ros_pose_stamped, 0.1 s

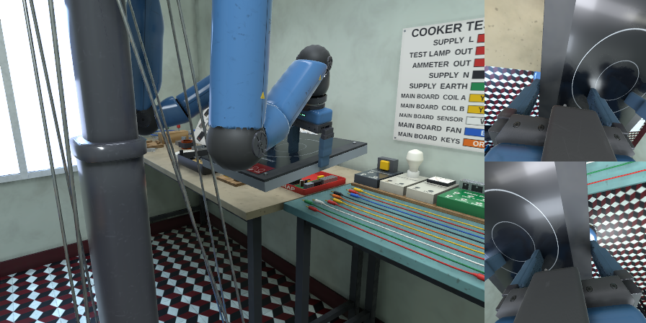R 328 -100 224, 11 16 -98, 2 -99 -16, 94. L 329 99 224, 11 -16 -98, -1 -99 16, 94. Base. Camera -265 -689 412, 54 81 -24, 83 -56 -2
right_pose: {position: {x: 0.3282, y: -0.1004, z: 0.2239}, orientation: {x: -0.995, y: -0.004, z: -0.056, w: 0.078}}
right_gripper: {position: 0.0940}
left_pose: {position: {x: 0.3288, y: 0.0989, z: 0.2235}, orientation: {x: 0.995, y: -0.003, z: 0.054, w: 0.079}}
left_gripper: {position: 0.0940}
base: {forward: 0.0000, left: 0.0000, turn_left: 0.000}

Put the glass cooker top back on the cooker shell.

right_pose: {position: {x: 0.3287, y: -0.0885, z: 0.2272}, orientation: {x: -0.994, y: -0.008, z: -0.061, w: 0.089}}
right_gripper: {position: 0.0937}
left_pose: {position: {x: 0.3292, y: 0.0874, z: 0.2267}, orientation: {x: 0.994, y: -0.004, z: 0.058, w: 0.089}}
base: {forward: 0.0003, left: 0.0058, turn_left: 0.000}
